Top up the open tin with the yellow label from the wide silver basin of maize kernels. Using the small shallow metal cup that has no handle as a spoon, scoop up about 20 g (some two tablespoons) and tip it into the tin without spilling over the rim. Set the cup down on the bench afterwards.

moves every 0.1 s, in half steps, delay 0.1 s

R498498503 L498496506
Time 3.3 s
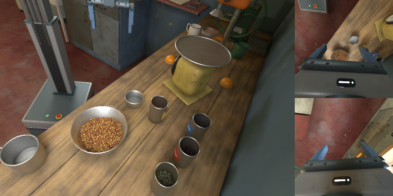C546 R285593315500600500600500500110e284571399 L479570387500600500600500500110e507516474

L504504505499494502500
L510516503500486503500
L520530503503464510500
L526544499504438518500
L533552499506416522500
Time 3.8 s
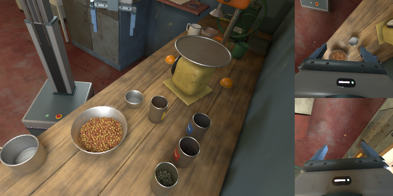C546 R285593315500600500600500500110e284571399 L482574386495600501598505517110e507516474

L534556498507404525500
L535556496507402525500e503458502
L536556494505400526500e502458494
L535558493505400526500e500484497
L536560492505400526500
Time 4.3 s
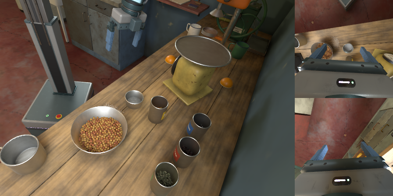C546 R285593315500600500600500500110e284571399 L490587384477597496562518576110e507509474

L537562490505400526500
L537562490505400526500
L537564490508400526500
L534564488508402526500
L531566485507402525500
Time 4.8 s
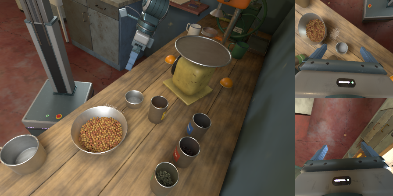C546 R285593315500600500600500500110e284571399 L498601381467592480492518598110e506522478

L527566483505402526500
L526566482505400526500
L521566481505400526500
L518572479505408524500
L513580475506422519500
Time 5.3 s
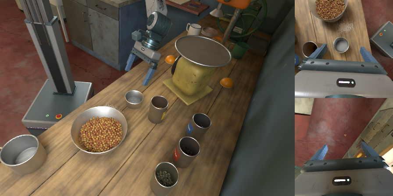C546 R285593315500600500600500500110e284571399 L503616377471587461428506569110e502538482

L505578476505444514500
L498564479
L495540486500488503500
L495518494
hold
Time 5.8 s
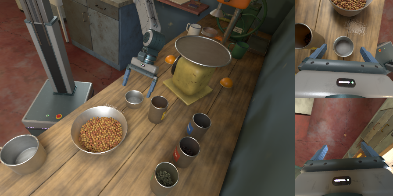C546 R285593315500600500600500500110e284571399 L504629372475587456413500549110e495556481

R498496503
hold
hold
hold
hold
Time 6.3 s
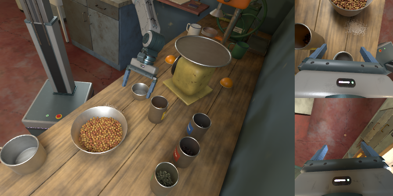C546 R285593315500600500600500500110e284571399 L504629372475587456413500549110e494556481

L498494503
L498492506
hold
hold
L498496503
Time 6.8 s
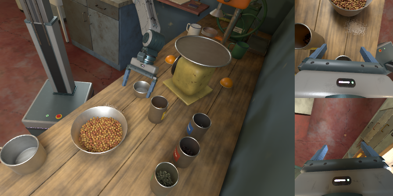C546 R285592315500600500600500500110e284571399 L504628373475587456413500549110e495555481

hold
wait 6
L504498515500498500494
L510502527500494500500
L519508549500492500500
L525514563500490500500
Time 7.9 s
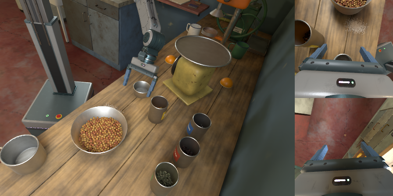C546 R285593315500600500600500500110e284571399 L505629376476587456412500547104e497552484

L528518570500488500500
L527524565500488500500
L518534546
L509542524
L500538507
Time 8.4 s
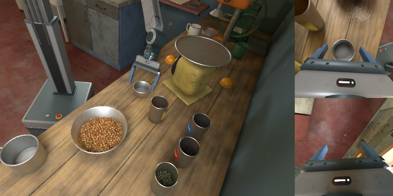C546 R285592315500600500600500500110e284571399 L510636387479587454409500541104e499546489

L496528499
hold
hold
hold
hold
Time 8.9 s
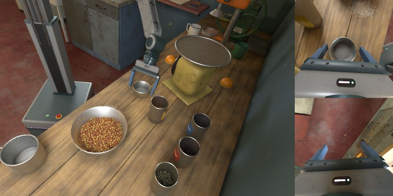C546 R285593315500600500600500500110e284571399 L510640387479587454409500541104e496551489

L498496503500500500472
hold
hold
hold
hold
hold
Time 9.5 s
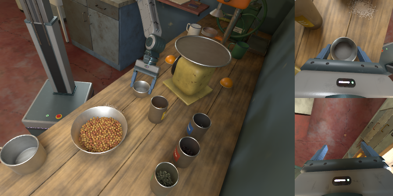C546 R285593315500600500600500500110e284571399 L510640387479587455409499541082e496551489

L499484502
L498464499501502498493
L494438488506512495504
L485416469515530489500
L478410452525546483500
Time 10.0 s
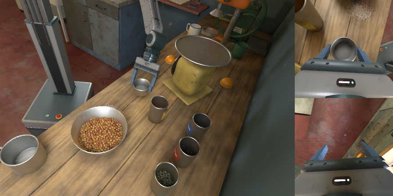C546 R285592315500600500600500500110e284571399 L509632385479588459411500546082e499545487

L476416435527556480500
L474432424529558477500
L471446414526560475500
L469456408523560472500
L465462402521562471500
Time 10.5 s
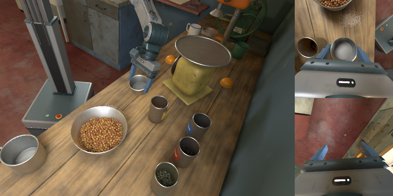C546 R285593315500600500600500500110e284571399 L505619369482597485438501578082e490562465

L463468398517562473500
L460474392511566478500
R498498503 L457480386506568485500
L456484381502570491500
L457490379501572496500
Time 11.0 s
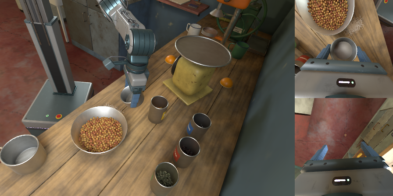C546 R285593315500600500600500500110e284571399 L497614346493600499480500598082e471569432

L457492379498572499500
L460494389498562499500
L464496407498544499500
L473496435498526499500
L484498468
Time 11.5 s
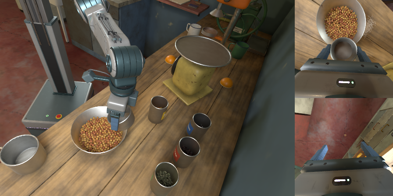C546 R285593315500600500600500500110e285572400 L490613324493600502519500598082e456557406

hold
L498498503
hold
hold
hold
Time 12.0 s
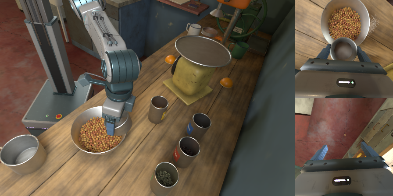C546 R285592315500600500600500500110e285572400 L490613322493600501521500598082e455556404

hold
hold
L496494505
hold
hold
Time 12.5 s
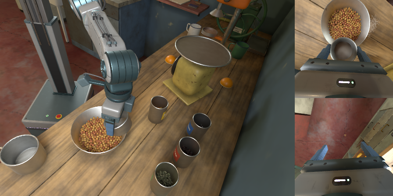C546 R285593315500600500600500500110e285572400 L489613322493600501521500598082e455556405

hold
hold
L495500504499500492500
L495506504496500482500
L494514505492500470500
L494518505491500461500
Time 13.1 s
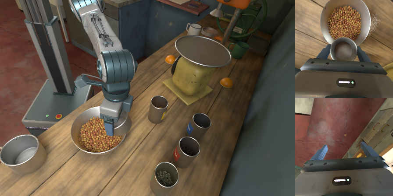C546 R285593315500600500600500500110e285572400 L489615322501600500521500598082e454561407

L492520504490500456500
L492520504490500453500
L492520504489500450500
L492520504489500450500
L492520504489500450500
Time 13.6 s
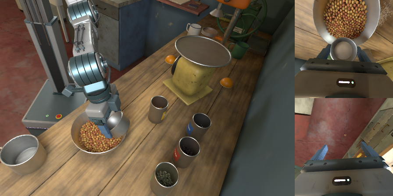C546 R285593315500600500600500500110e285572400 L488620323534594493521500598082e447575415

L494520505488500452500
L492520504488500452500
L492520504488500452500
L490526503491500451500
L488532503490500453500
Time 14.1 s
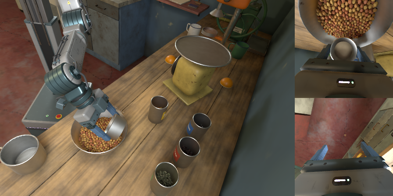C546 R285593315500600500600500500110e285572399 L487625323564576486521500598082e436585420

L486538505492500460500
L485538507494500468500
L480532507495500479500
L474524508
L465514511
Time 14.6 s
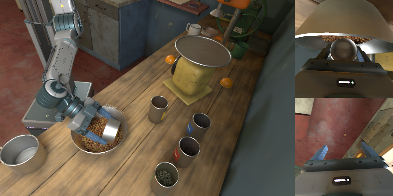C546 R285593315500600500600500500110e285571399 L484632324579559483521500598082e428589422

L456508512500500500500
L451504513
L449502512
L449500512500500503500
L449498512
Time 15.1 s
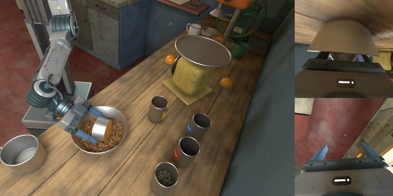C546 R285593315500600500600500500110e285571399 L474633325579559483521500598082e422592425

L453494513501500508500
L459490512502500511500
L468482509504500515500
L477474508505498521500
L488466506508498530500
